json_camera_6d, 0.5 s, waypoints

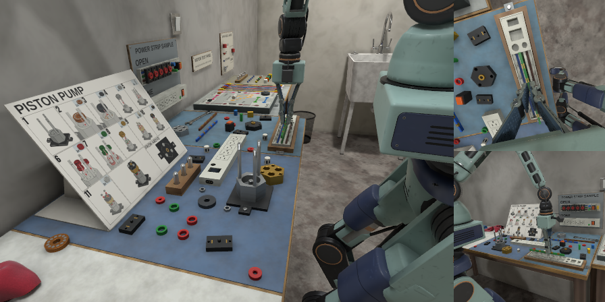R 198 -112 912, 4 90 43, 96 9 -27, 5. Base. Camera 368, -3 -90 -44
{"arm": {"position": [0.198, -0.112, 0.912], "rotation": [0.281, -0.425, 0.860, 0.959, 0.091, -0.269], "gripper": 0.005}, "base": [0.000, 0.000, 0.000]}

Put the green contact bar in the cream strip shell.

{"arm": {"position": [0.198, -0.106, 0.915], "rotation": [0.283, -0.426, 0.859, 0.958, 0.093, -0.270], "gripper": 0.000}, "base": [0.000, 0.000, 0.000]}
